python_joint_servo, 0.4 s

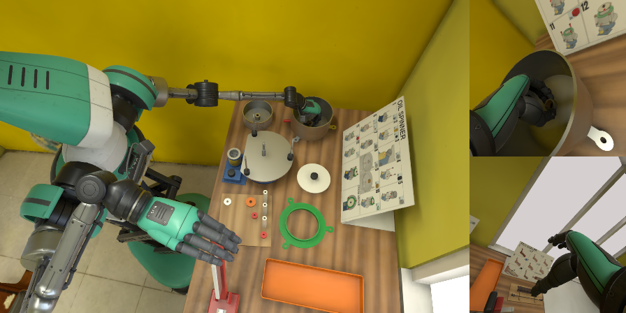R joints 133 63 -80 123 -113 93 -116, 454 -218 571, 49 -9 -87, 85 -15 50, 96, tips 15 -12 123, 21 106 124, 4 106 125, -13 107 122, -28 104 102. L joints 50 33 -21 43 26 -50 21, 647 486 27, 0 0 -100, -89 -46 0, 17, tips 15 -30 124, 24 -63 125, 6 -61 125, -10 -40 62, -21 -40 55. Torso joints 289. Base. Camera 574 -343 1129, -18 47 -86, 97 21 -8
right.servo_j([2.327, 1.102, -1.392, 2.153, -1.975, 1.615, -2.026])
right.gripper.move(0.096)
right.move_thumb(0.015, -0.012, 0.123)
right.move_index(0.021, 0.106, 0.124)
right.move_middle(0.004, 0.106, 0.125)
right.move_ring(-0.013, 0.107, 0.122)
right.move_little(-0.028, 0.104, 0.102)
left.servo_j([0.866, 0.577, -0.373, 0.752, 0.449, -0.877, 0.367])
left.gripper.move(0.017)
left.move_thumb(0.015, -0.030, 0.124)
left.move_index(0.024, -0.063, 0.125)
left.move_middle(0.006, -0.061, 0.125)
left.move_ring(-0.010, -0.040, 0.062)
left.move_little(-0.021, -0.040, 0.055)
torso.move(0.289)
base.move(0.000, 0.000, 0.000)

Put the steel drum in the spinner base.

right.servo_j([2.326, 1.103, -1.392, 2.154, -1.975, 1.615, -2.026])
left.servo_j([0.867, 0.594, -0.366, 0.800, 0.453, -0.924, 0.372])
left.gripper.move(0.003)
left.move_thumb(0.016, -0.047, 0.119)
left.move_index(0.023, -0.054, 0.123)
left.move_middle(0.006, -0.054, 0.122)
left.move_ring(-0.010, -0.041, 0.057)
left.move_little(-0.021, -0.040, 0.053)
